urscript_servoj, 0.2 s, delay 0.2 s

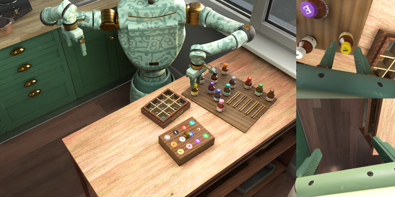R joints 165 78 -114 115 -132 160 -161, 362 -393 329, -1 1 -100, 74 67 0, 110. L joints 102 51 -92 124 121 -107 -33, 429 200 88, -1 0 -100, 64 -77 -1, 38. Torso joints 222. Base. Camera 1656 -99 1237, -71 2 -71, 7 100 -4
servoj([2.8713, 1.3543, -1.9861, 2.0081, -2.2997, 2.7880, -2.8016]) # right
rq_move(0) # right
servoj([1.7722, 0.8939, -1.6126, 2.1710, 2.1176, -1.8595, -0.5781]) # left
rq_move(166) # left
set_torso([0.222])
set_base([0.000, 0.000, 0.0000])

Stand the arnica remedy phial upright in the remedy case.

servoj([1.7567, 0.8920, -1.6140, 2.1673, 2.0970, -1.8503, -0.5830]) # left
set_base([0.000, 0.000, -0.0003])
